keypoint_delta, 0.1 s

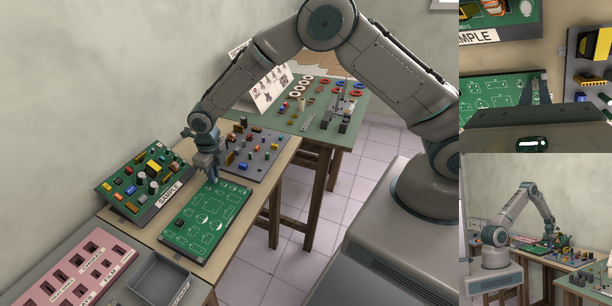R -100 562 579, 0 100 0, 51 0 86, 13. Base. Camera 1398, -6 63 78, 100 9 0

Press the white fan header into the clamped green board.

R501498500507500511494500489 B500500500
